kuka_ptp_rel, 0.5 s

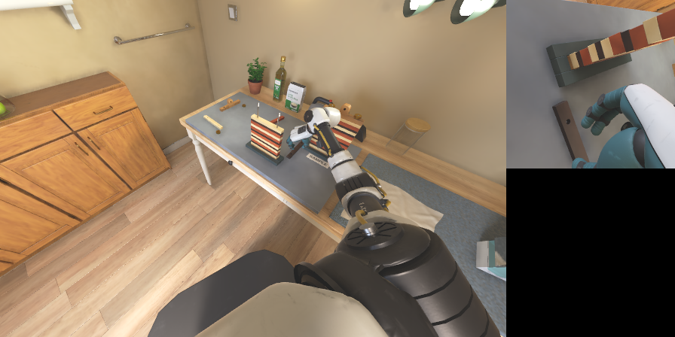R joints 28 45 73 57 -77 -68, 508 -543 88, 11 -34 -94, 65 73 -19, 35, tips 14 22 124, 24 72 125, 7 71 125, -10 41 66, -21 39 60. Torso joints 340. Base. Head -29 49. Camera 79 -43 666, 55 -31 -78, -48 -88 2

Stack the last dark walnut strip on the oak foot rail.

PTP_REL {A1 -0.81, A2 -1.63, A3 -3.54, A4 -0.62, A5 3.13, A6 -2.97}
GRIP(34.6)
